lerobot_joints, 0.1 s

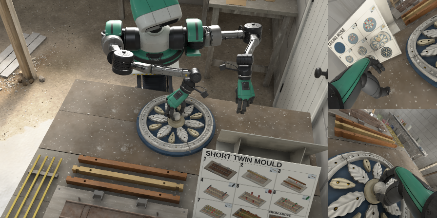R joints 119 -8 -99 78 86 -113 143, 477 87 68, 0 0 -100, 47 -88 0, 29, tips 15 23 124, 24 67 125, 6 67 125, -11 42 56, -22 42 51. L joints 96 97 -68 123 83 -69 28, 471 381 111, -1 -1 -100, -100 0 1, 49, tips 15 -14 125, 24 -79 125, 6 -79 125, -10 -40 66, -21 -40 59. Torso joints 164. Base. Camera 1579 -46 1309, -68 5 -73, 5 100 1
{"right_j1.pos": 119.1, "right_j2.pos": -8.3, "right_j3.pos": -98.9, "right_j4.pos": 78.1, "right_j5.pos": 86.1, "right_j6.pos": -112.9, "right_j7.pos": 143.0, "right_grip.pos": 30, "right_thumb_x.pos": 14.7, "right_thumb_y.pos": 22.9, "right_thumb_z.pos": 124.2, "right_index_x.pos": 23.7, "right_index_y.pos": 66.7, "right_index_z.pos": 125.2, "right_middle_x.pos": 6.5, "right_middle_y.pos": 66.8, "right_middle_z.pos": 125.3, "right_ring_x.pos": -10.6, "right_ring_y.pos": 42.4, "right_ring_z.pos": 55.9, "right_little_x.pos": -22.0, "right_little_y.pos": 41.5, "right_little_z.pos": 51.0, "left_j1.pos": 95.7, "left_j2.pos": 97.3, "left_j3.pos": -67.7, "left_j4.pos": 122.6, "left_j5.pos": 82.9, "left_j6.pos": -68.8, "left_j7.pos": 27.9, "left_grip.pos": 51, "left_thumb_x.pos": 14.7, "left_thumb_y.pos": -14.4, "left_thumb_z.pos": 124.5, "left_index_x.pos": 24.2, "left_index_y.pos": -78.6, "left_index_z.pos": 125.1, "left_middle_x.pos": 6.3, "left_middle_y.pos": -79.0, "left_middle_z.pos": 125.1, "left_ring_x.pos": -10.0, "left_ring_y.pos": -40.0, "left_ring_z.pos": 65.9, "left_little_x.pos": -21.1, "left_little_y.pos": -39.6, "left_little_z.pos": 59.4, "t1.pos": 163.5, "forward.pos": 0.0, "left.pos": 0.0, "turn_left.pos": 0.0}

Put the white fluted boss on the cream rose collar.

{"right_j1.pos": 121.0, "right_j2.pos": -14.6, "right_j3.pos": -103.9, "right_j4.pos": 64.7, "right_j5.pos": 99.5, "right_j6.pos": -115.8, "right_j7.pos": 156.6, "right_grip.pos": 16, "right_thumb_x.pos": 15.6, "right_thumb_y.pos": 25.3, "right_thumb_z.pos": 123.7, "right_index_x.pos": 23.8, "right_index_y.pos": 66.6, "right_index_z.pos": 124.7, "right_middle_x.pos": 6.4, "right_middle_y.pos": 66.3, "right_middle_z.pos": 124.7, "right_ring_x.pos": -10.8, "right_ring_y.pos": 42.6, "right_ring_z.pos": 55.5, "right_little_x.pos": -21.3, "right_little_y.pos": 40.7, "right_little_z.pos": 51.8, "left_j1.pos": 95.7, "left_j2.pos": 97.3, "left_j3.pos": -67.6, "left_j4.pos": 122.7, "left_j5.pos": 82.9, "left_j6.pos": -68.9, "left_j7.pos": 28.0, "left_grip.pos": 52, "left_thumb_x.pos": 14.8, "left_thumb_y.pos": -14.5, "left_thumb_z.pos": 124.5, "left_index_x.pos": 24.2, "left_index_y.pos": -78.8, "left_index_z.pos": 125.1, "left_middle_x.pos": 6.3, "left_middle_y.pos": -79.1, "left_middle_z.pos": 125.1, "left_ring_x.pos": -10.0, "left_ring_y.pos": -40.0, "left_ring_z.pos": 66.0, "left_little_x.pos": -20.8, "left_little_y.pos": -39.6, "left_little_z.pos": 59.5, "t1.pos": 163.7, "forward.pos": 0.0, "left.pos": 0.1, "turn_left.pos": 0.0}
